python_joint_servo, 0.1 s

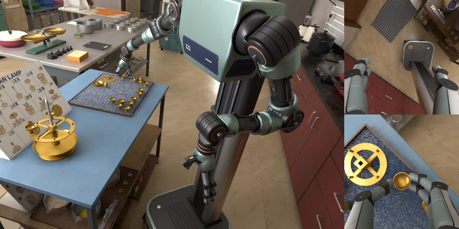R joints -18 60 34 78 -37 118, 161 -839 825, 5 -34 -94, -99 -16 1, 27, tips 0 -23 145, 12 23 147, -12 20 147. L joints -40 0 140 0 -100 89, 203 236 912, 0 0 -100, -1 -100 0, 126, tips 0 75 145, 12 -74 147, -12 -74 147. Torso joints 836. Base. Camera 571 646 1526, -41 -73 -55, -90 43 10
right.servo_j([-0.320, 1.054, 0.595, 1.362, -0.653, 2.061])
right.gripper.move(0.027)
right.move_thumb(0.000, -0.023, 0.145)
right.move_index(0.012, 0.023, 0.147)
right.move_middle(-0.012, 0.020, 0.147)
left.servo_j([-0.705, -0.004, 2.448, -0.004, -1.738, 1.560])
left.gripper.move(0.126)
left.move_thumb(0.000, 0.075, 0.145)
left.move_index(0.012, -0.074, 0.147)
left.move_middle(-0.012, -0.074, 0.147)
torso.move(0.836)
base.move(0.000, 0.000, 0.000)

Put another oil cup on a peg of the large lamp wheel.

right.servo_j([-0.454, 1.136, 0.721, 1.423, -0.657, 2.167])
right.gripper.move(0.012)
right.move_thumb(0.000, -0.015, 0.143)
right.move_index(0.012, 0.016, 0.146)
right.move_middle(-0.012, 0.014, 0.145)
left.servo_j([-0.704, -0.003, 2.447, -0.003, -1.738, 1.562])
